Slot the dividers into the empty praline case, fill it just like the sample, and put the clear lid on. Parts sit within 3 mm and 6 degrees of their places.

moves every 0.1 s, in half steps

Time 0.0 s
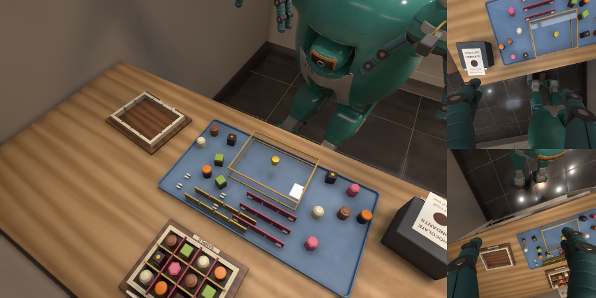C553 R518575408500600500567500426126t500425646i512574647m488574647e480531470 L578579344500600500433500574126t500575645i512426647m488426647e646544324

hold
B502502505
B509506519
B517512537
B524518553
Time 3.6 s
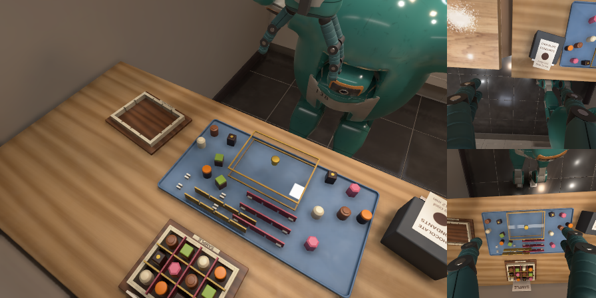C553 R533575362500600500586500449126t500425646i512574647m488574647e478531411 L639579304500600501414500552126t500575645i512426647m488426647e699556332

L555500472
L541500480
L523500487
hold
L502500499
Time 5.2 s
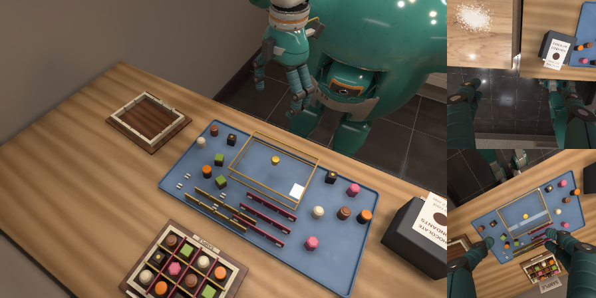C553 R523591350504600494556492417081t500447646i512545647m488545647e473538410 L649579298500600500414500552126t500575645i512426647m488426647e702555338

R472550465494538497500t500508500i500488500m500488500
R470550466494538497500t500508500i500488500m500488500
R469548465494538497500t500509500i500488500m500488500
R472550465495538498500t500509500i500488500m500488500
R474550464493536499500t500510500i500488500m500488500
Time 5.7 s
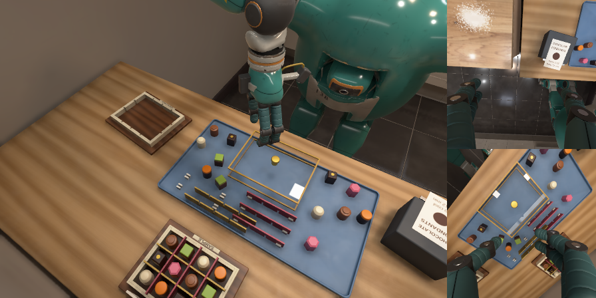C553 R515605341504599488523487404051t500460646i512528647m488528647e471543409 L649579298500600500414500552126t500575645i512426647m488426647e702555338

R472552465493536499500t500512500i500487500m500487500
R472552465493538499500t500512500i500489500m500489500
R472552465493538499500t500513500i500494500m500494500e501512486
R472552465493538499500t500513500i500496500m500496500
R472552465492538502500
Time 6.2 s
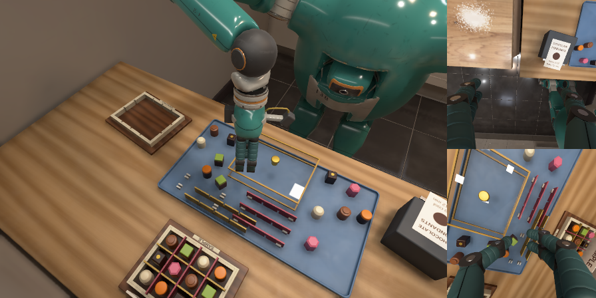C553 R508619331499598481489481402021t500478646i512516647m488516647e471548405 L649579298500600500414500552126t500575645i512426647m488426647e702555338

R472554465492538502500t500506498i500493498m500493498
R474556464492536502500t500504500i500499500m500499500
R472556465494536501500t500505499i500497499m500497499
R475556468494534501500t500510497i500494498m500494498
R478552473495530503500t500501500i500502500m500502500
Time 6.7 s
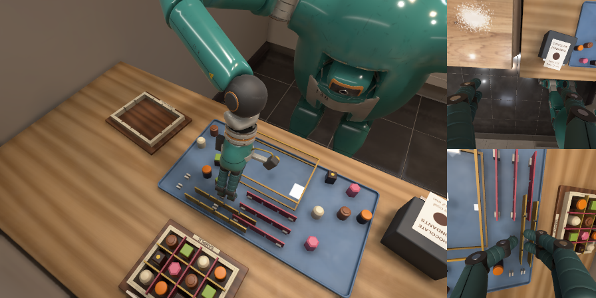C553 R501632323491597478460476411009t500486645i512511646m488511646e472555398 L649579298500600500414500552126t500575645i512426647m488426647e702555338

R485542481496520502500e510514476
R492530489496512502500
R497514495
R500506500500502500500
hold
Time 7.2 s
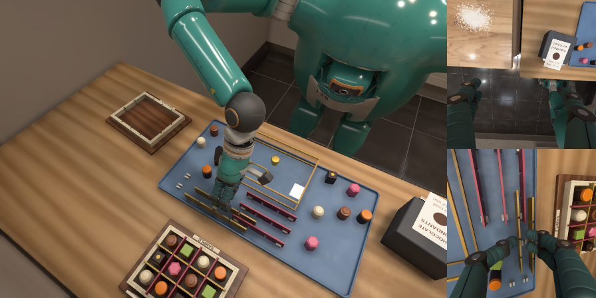C553 R499639320487596477451474417013t500485645i512514646m488514646e473557394 L649579298500600500414500552126t500575645i512426647m488426647e702555338

hold
R502504499
R502510499503500501500
R502520499
R502524499503502501500
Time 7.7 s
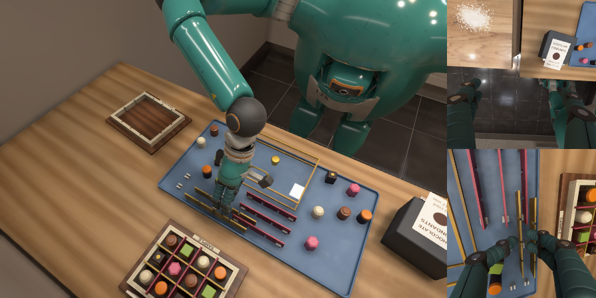C553 R499642320487597479451475417013t500485645i512514646m488514646e474558393 L649579298500600500414500552126t500575645i512426647m488426647e702555338

R500522500
R500514500
R500508500
hold
R500500500
hold
Rt500504500i500497500m500497500
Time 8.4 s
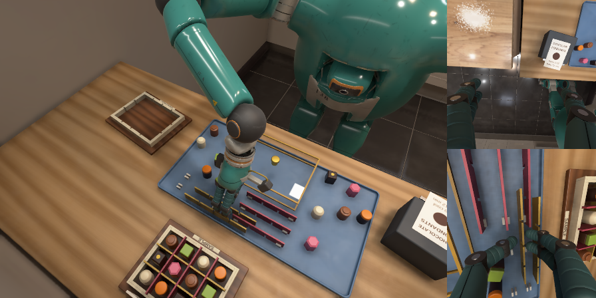C553 R499645320487597479450475417013t500485645i512514646m488514646e474560392 L649579298500600500414500552126t500575645i512426647m488426647e702555338

Ri500496500m500496500
Rt500505500i500496500m500496500
Rt500505500i500496500m500496500
Rt500504500i500496500m500496500
Rt500504500i500496500m500496500
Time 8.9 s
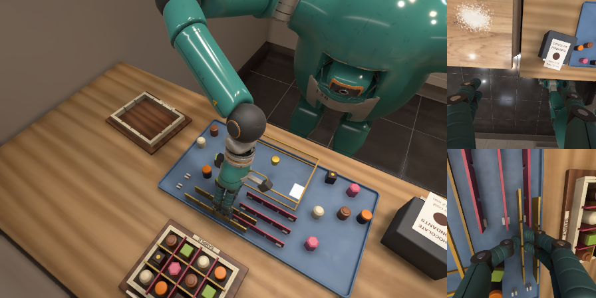C553 R499645320487597479450475417002t500491646i512509647m488509647e474560392 L649579298500600500414500552126t500575645i512426647m488426647e702555338

Rt500499500i500495500m500495500
Rt500504498i500497499m500497499
Rt500512494i500493496m500493496
Rt500519490i500489494m500489494
R500498500t500519490i500488494m500488494
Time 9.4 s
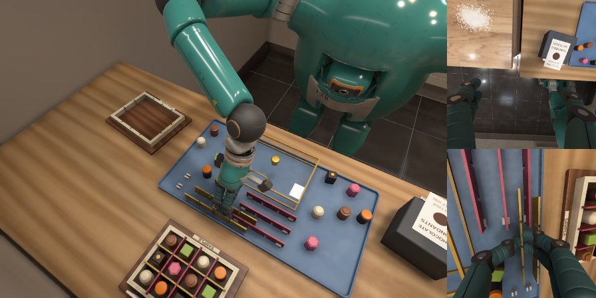C553 R499645320487597479450475417000t500492645i512508646m488507646e474560392 L649579298500600500414500552126t500575645i512426647m488426647e702555338

R500482500i500487494m500487494
R496466505
R477460524502500499500
R455464547502502499500e474476556
R437472569504504498500e464478579
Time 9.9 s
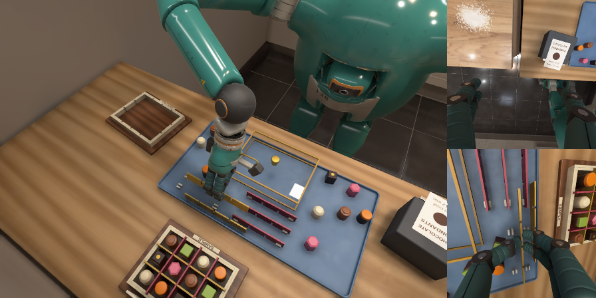C553 R493637327487597480449476417000t500493645i512507646m488507646e471556399 L649579298500600500414500552126t500575645i512426647m488426647e702555338

R427480579504504498500e461488590
R424486583504504498500e463494598
R424488583504504498500e470496599
R425492584505504497500
R424492583504504498500
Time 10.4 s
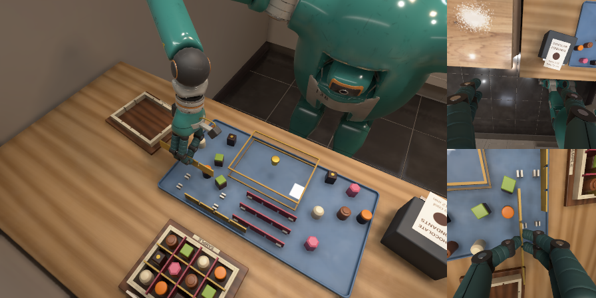C553 R473633349489598483446480418000t500493645i512507646m488507646e461554425 L649579298500600500414500552126t500575645i512426647m488426647e702555338

R423496584504504498500
R423498584505504497500
R423498584505504497500
R423500584504504498500
R424502583504504498500
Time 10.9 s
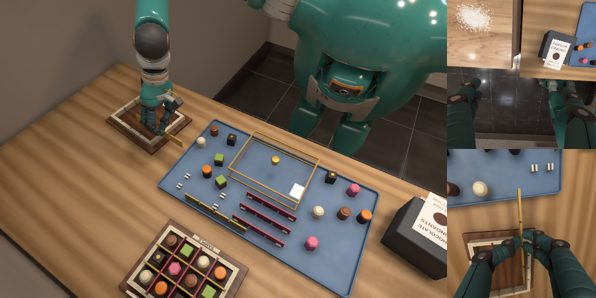C553 R452633371490599486443483420000t500493645i512507646m488507646e460558449 L649579298500600500414500552126t500575645i512426647m488426647e702555338

R426506582504504498500
R431508574504504498500
R442512564504504500500
R459516545
R476516527
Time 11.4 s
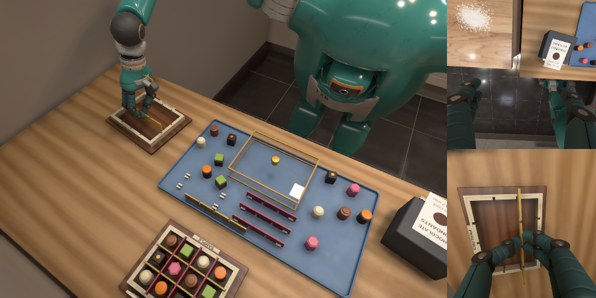C553 R438635387491599489440486421000t500493645i512507646m488507646e462561463 L649579298500600500414500552126t500575645i512426647m488426647e702555338

R490510510
hold
hold
hold
R499506498502502499500
R499512498504502498500
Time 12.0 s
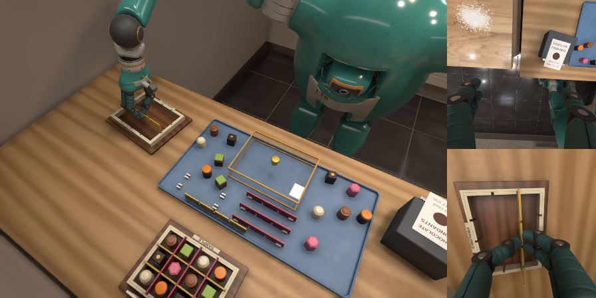C553 R436637389491599490440486421000t500493645i512507646m488507646e462561463 L649579298500600500414500552126t500575645i512426647m488426647e702555338

R499512498
R500508500
hold
hold
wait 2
R500500500501500497500
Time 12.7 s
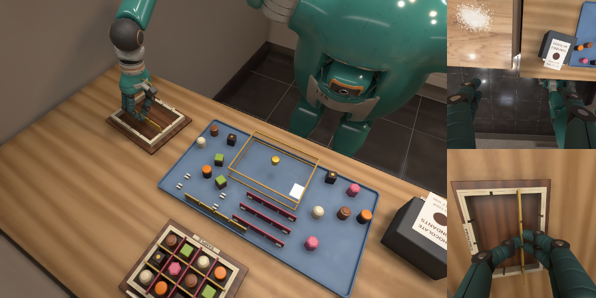C553 R436639388491599491439488421000t500493645i512507646m488507646e462561462 L649579298500600500414500552126t500575645i512426647m488426647e702555338

R500502500
R500508500
R500512500
R500512500
R500510500
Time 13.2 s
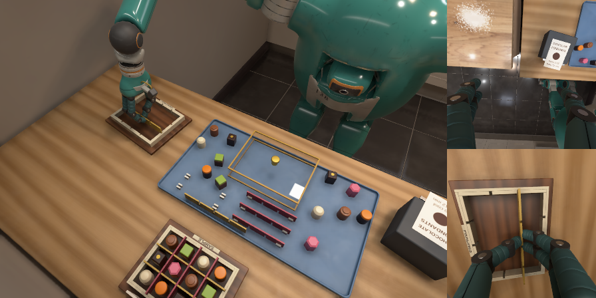C553 R436641388493599491439489421000t500493645i512507646m488507646e462561461 L649579298500600500414500552126t500575645i512426647m488426647e702555338

R500510500
R500510500
R500512500
R500510500
hold
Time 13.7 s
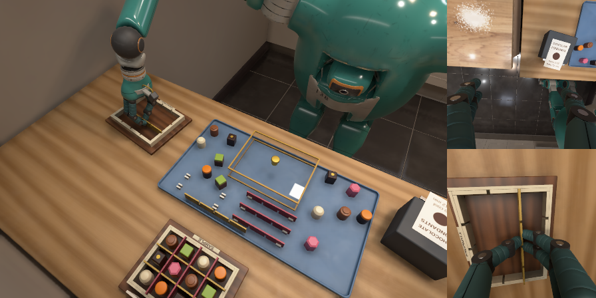C553 R436643389493599491439489421000t500493645i512507646m488507646e461562461 L649579298500600500414500552126t500575645i512426647m488426647e702555338

Rt500516492
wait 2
Rt500508496i500493497m500493497
Rt500500499i500499500m500499500
Rt500499500i500501500m500501500
Rt500498500i500503500m500503500
Rt500497500i500504500m500504500
Rt500491500i500509500m500509500
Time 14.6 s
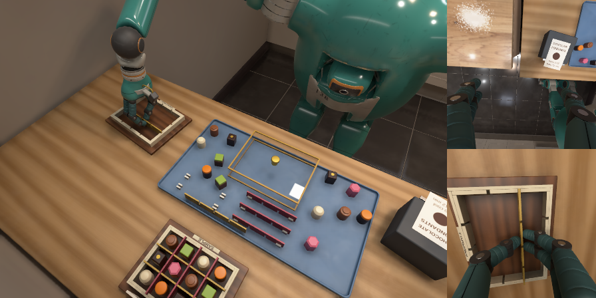C553 R436644389493599491439489421003t500490645i512510646m488510646e461562461 L649579298500600500414500552126t500575645i512426647m488426647e702555338

R499500498t500489500i500509500m500509500
hold
Ri500504500m500504500
hold
R500492500
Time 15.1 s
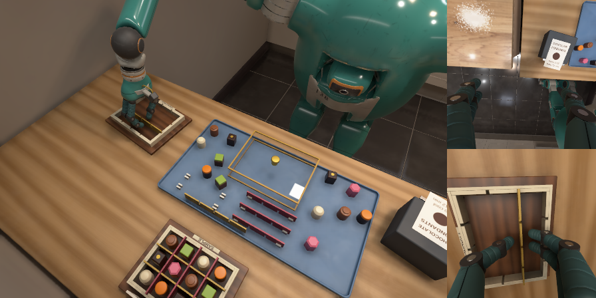C553 R436644388493599491439489421023t500479645i512519646m488519646e461562460 L649579298500600500414500552126t500575645i512426647m488426647e702555338

R500482500
R509474488
R525472470500498500500
R542474447e494486464
R555480429500496500500e492482443
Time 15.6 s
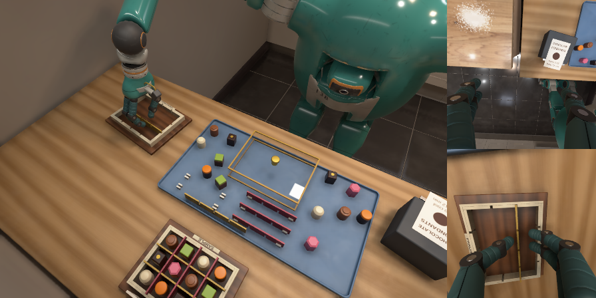C553 R441638382493599491440488421024t500479645i512520646m488520646e461560457 L649579299500600500414500552126t500575645i512426647m488426647e702555338

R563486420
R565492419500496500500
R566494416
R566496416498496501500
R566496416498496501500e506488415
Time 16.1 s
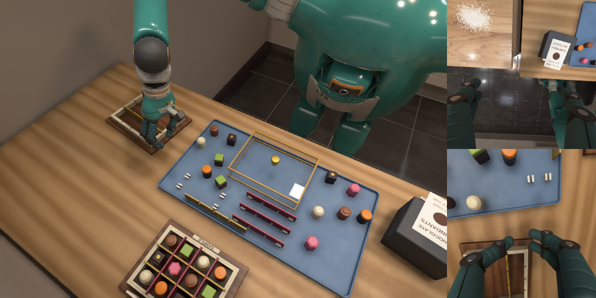C553 R458635360492599491443488419024t500479645i512520646m488520646e459557437 L649579298500600500414500552126t500575645i512426647m488426647e702555338

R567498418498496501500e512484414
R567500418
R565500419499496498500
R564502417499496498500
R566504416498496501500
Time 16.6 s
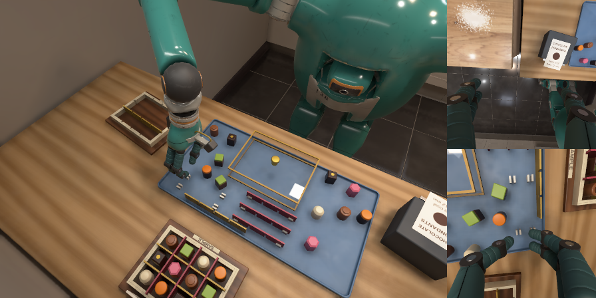C553 R474635341493599490445488417024t500479645i512520646m488520646e464556413 L649579298500600500414500552126t500575645i512426647m488426647e702555338

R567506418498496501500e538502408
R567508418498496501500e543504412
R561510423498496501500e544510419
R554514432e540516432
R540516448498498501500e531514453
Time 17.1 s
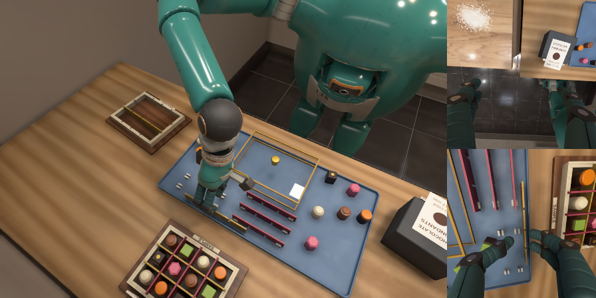C553 R491637319492599489448487415024t500479645i512520646m488520646e475558391 L649579298500600500414500552126t500575645i512426647m488426647e702555338

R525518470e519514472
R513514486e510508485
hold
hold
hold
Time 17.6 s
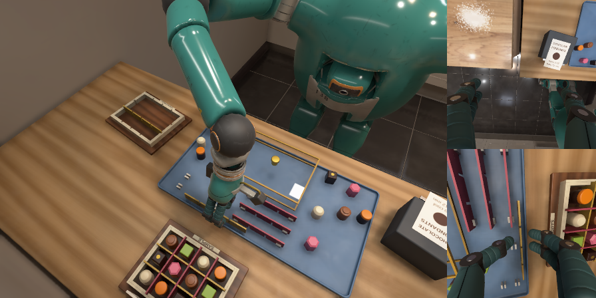C553 R496640313492599489449486415024t500479645i512520646m488520646e478560387 L649579298500600500414500552126t500575645i512426647m488426647e702556337

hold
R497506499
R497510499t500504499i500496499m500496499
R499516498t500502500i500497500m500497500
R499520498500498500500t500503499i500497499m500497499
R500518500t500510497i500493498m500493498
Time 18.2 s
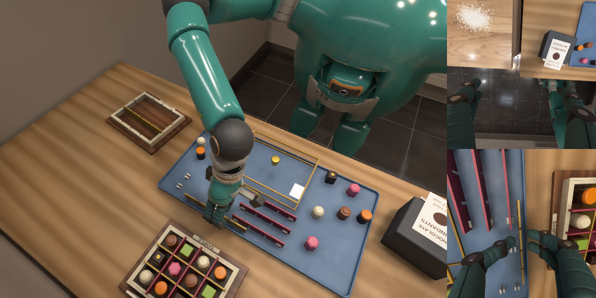C553 R496643313492599489449486415019t500481644i512517646m488517646e478562386 L649579298500600500414500552126t500575645i512426647m488426647e702556337

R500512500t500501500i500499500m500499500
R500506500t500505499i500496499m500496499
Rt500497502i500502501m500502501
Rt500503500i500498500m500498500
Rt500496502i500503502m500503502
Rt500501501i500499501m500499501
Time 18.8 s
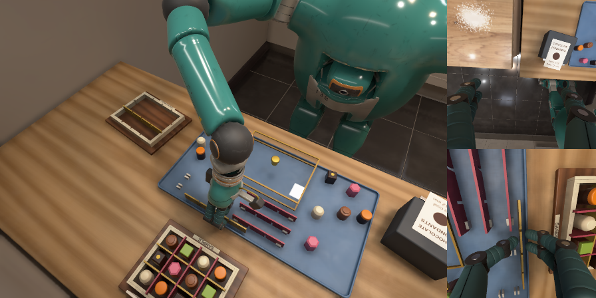C553 R496645313492599489450486415012t500485645i512514646m488514646e478563386 L649579298500600500414500552126t500575645i512426647m488426647e702556337

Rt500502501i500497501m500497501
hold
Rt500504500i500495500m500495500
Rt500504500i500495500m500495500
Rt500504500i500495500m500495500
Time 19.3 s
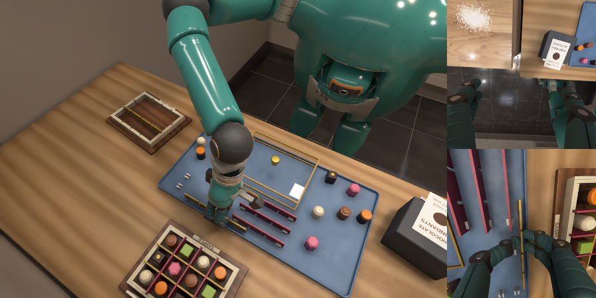C553 R496645313492599489449486415002t500490645i512509647m488509647e478562386 L649579298500600500414500552126t500575645i512426647m488426647e702556337

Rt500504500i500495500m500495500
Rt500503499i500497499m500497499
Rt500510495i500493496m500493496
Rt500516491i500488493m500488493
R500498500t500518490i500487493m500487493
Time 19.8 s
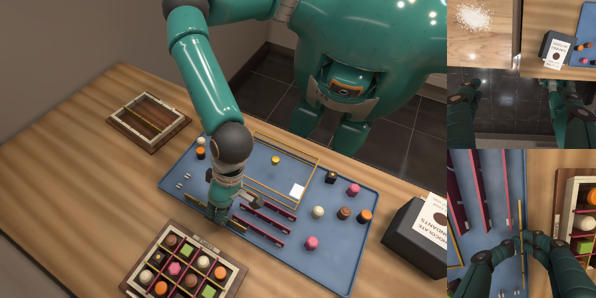C553 R496645313492599489449486415000t500492645i512507646m488507646e478562386 L649579298500600500414500552126t500575645i512426647m488426647e702556337

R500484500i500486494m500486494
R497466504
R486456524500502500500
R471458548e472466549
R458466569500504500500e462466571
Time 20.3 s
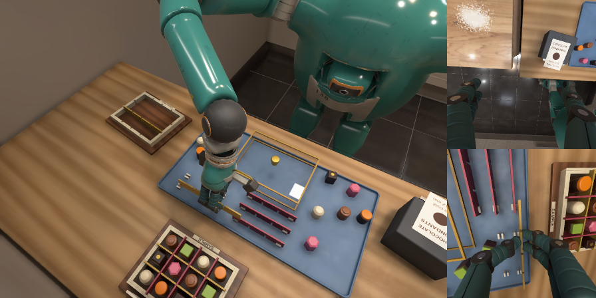C553 R492636319492599488449486415000t500492644i512507646m488507646e475557392 L649579298500600500414500552126t500575645i512426647m488426647e702555338

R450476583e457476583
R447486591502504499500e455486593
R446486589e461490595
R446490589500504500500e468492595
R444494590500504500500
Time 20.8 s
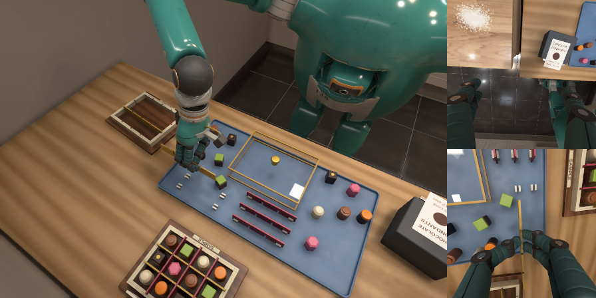C553 R477632343492599488446485417000t500492644i512507646m488507646e464553416 L649579298500600500414500552126t500575645i512426647m488426647e702555338

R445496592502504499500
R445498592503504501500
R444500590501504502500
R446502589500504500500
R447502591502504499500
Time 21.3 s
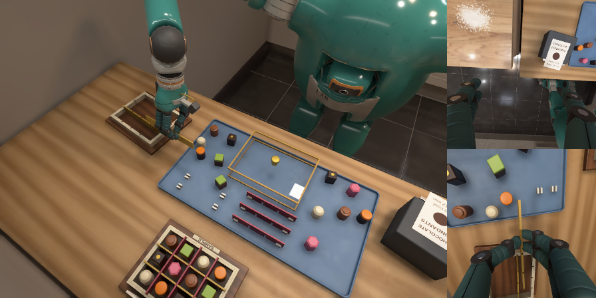C553 R463632368491599488443486419000t500492644i512507646m488507646e460556443 L649579298500600500414500552126t500575645i512426647m488426647e702555338

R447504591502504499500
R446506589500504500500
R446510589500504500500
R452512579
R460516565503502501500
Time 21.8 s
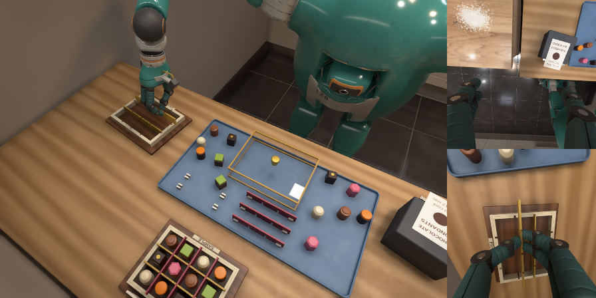C553 R449634390491599489440486421000t500492644i512507646m488507646e464561467 L649579299500600500414500552126t500575645i512426647m488426647e702555338

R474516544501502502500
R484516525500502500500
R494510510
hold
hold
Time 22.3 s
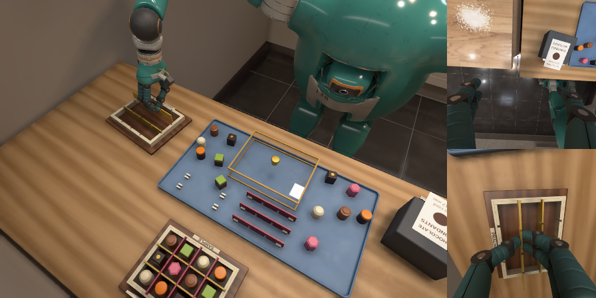C553 R446637395491599489440486422000t500492644i512507646m488507646e466562472 L649579298500600500414500552126t500575645i512426647m488426647e702555338

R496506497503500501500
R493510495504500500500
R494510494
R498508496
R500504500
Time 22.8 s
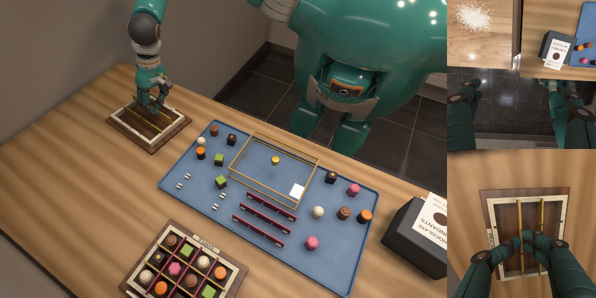C553 R445639394491599491439488421000t500492644i512507646m488507646e465562470 L649579298500600500414500552126t500575645i512426647m488426647e702555338

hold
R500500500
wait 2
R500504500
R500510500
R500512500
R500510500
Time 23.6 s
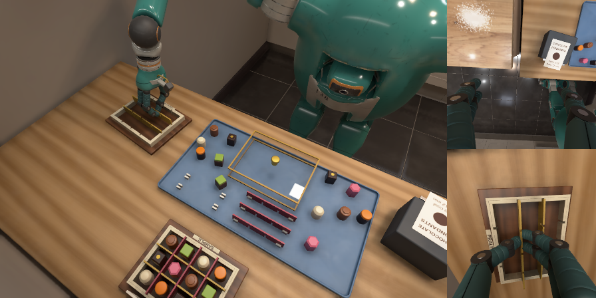C553 R445641394491599491439488421000t500492644i512507646m488507646e464562469 L649579298500600500414500552126t500575645i512426647m488426647e702555338

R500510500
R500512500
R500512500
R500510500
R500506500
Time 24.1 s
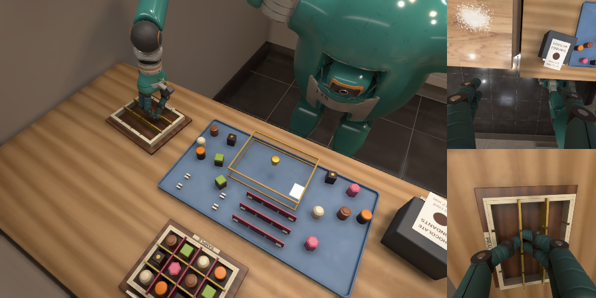C553 R445643394491599491439488421000t500492644i512507646m488507646e464562468 L649579298500600500414500552126t500575645i512426647m488426647e702555338

hold
hold
Rt500508496i500493497m500493497
Rt500499500i500499500m500499500
Rt500499500i500501500m500501500
Rt500498500i500503500m500503500
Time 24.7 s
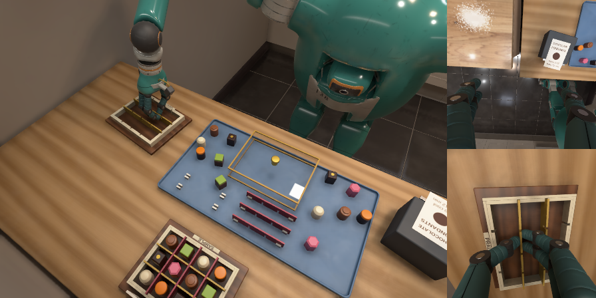C553 R445643394491599491439487421000t500490645i512507646m488507647e464562468 L649579298500600500414500552126t500575645i512426647m488426647e702555338

Rt500497500i500504500m500504500
Rt500495500i500506500m500506500
hold
hold
hold
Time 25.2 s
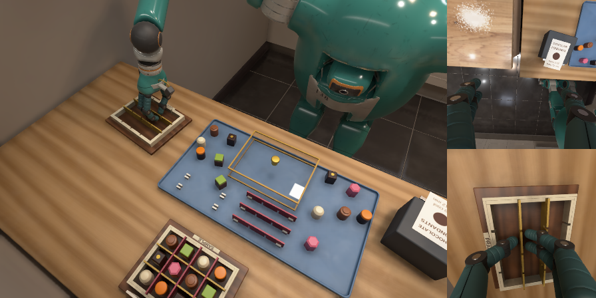C553 R445644394491599491439488421011t500486645i512513647m488513647e464562468 L649579298500600500414500552126t500575645i512426647m488426647e702555338

hold
R500494500
R500482500t500499501
R510472490
R530470472500498500500
R554472452
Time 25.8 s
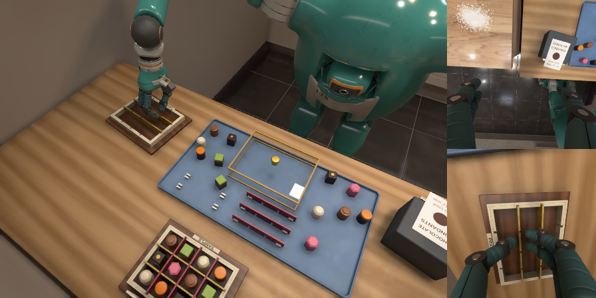C553 R447640393491599491440487421013t500484646i512514647m488514647e464561468 L649579299500600500414500552126t500575645i512426647m488426647e702555338

R571476438500498500500
R580482429500498500500e485480431
R582486425500496500500
R584486424
R586490428499498498500
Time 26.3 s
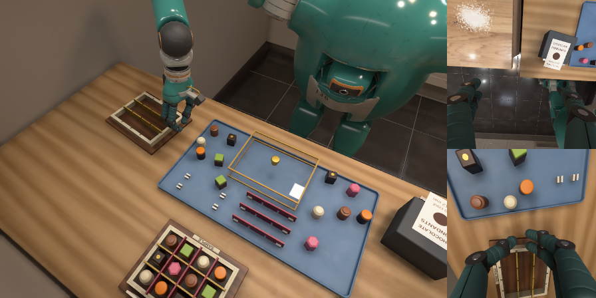C553 R467634375491599491442487420013t500484646i512514647m488514647e460556449 L649579298500600500414500552126t500575645i512426647m488426647e702555337

R585490426499496498500
R583492427e508480398
R582494425e515476398
R584494424497496499500e524478398
R583496427
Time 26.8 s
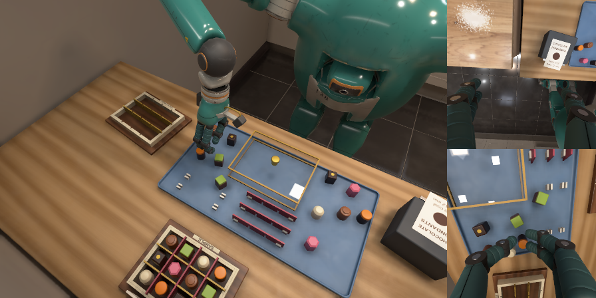C553 R491632354492599490444487418013t500484646i512514647m488514647e463551422 L649579298500600500414500552126t500575645i512426647m488426647e702555338

R583494427498496501500
R583496427
R585500426499498498500e548496405
R583502427499496498500e556498407
R583500427e558502415
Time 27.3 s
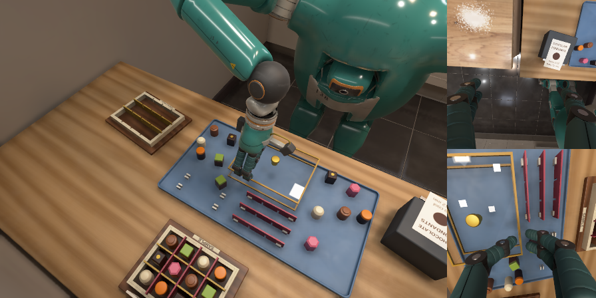C553 R512631336492599490446487417013t500484646i512514647m488514647e476549395 L649579298500600500414500552126t500575645i512426647m488426647e702555338

R583504427497496499500e566508416
R583506427
R579510432
R569516439500498500500
R554520452498496501500
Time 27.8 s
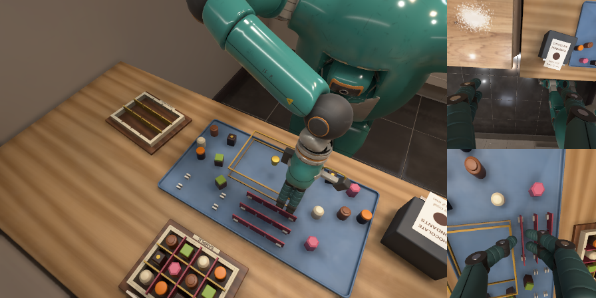C553 R535634315492599490448487415013t500484646i512514647m488514647e493554375 L649579298500600500414500552126t500575645i512426647m488426647e702555338

R534522470
R516516487
R504508495
hold
hold
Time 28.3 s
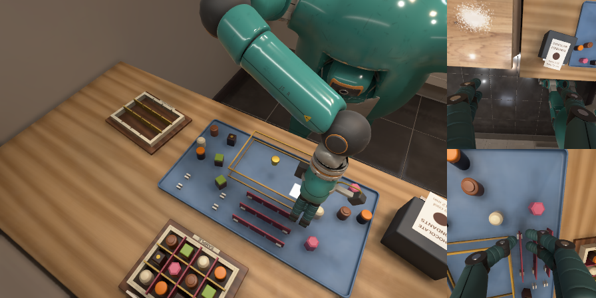C553 R540637311492599488449486415013t500484646i512514647m488514647e498557371 L649579298500600500414500552126t500575645i512426647m488426647e702555338

hold
hold
R497506499
R497514499
R499526498e503508496
R499532498e503514494
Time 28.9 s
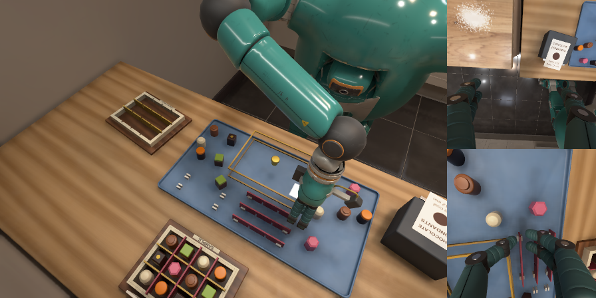C553 R539641311492599488449486415013t500484646i512514647m488514647e498558371 L649579298500600500414500552126t500575645i512426647m488426647e702555338

R499528498e502514495
R498520501e501508497
R498508501
R497504504
R491500505
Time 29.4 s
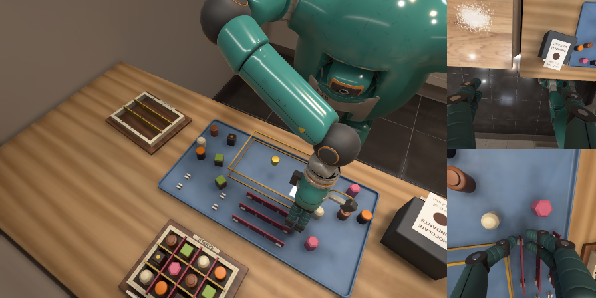C553 R539644311492599488449486415013t500484646i512514647m488514647e498560370 L649579298500600500414500552126t500575645i512426647m488426647e702555338

R486500508
R484500509
R486500508
R492500507
hold
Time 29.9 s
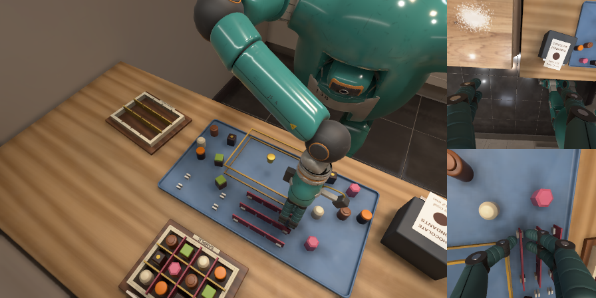C553 R536644313492599488449486415013t500484646i512514647m488514647e495560372 L649579298500600500414500552126t500575645i512426647m488426647e702555338

Rt500501499
hold
Rt500505500i500496500m500496500
Ri500495500m500495500
Rt500504500i500495500m500495500
Rt500505500i500495500m500495500
Rt500505500i500495500m500495500
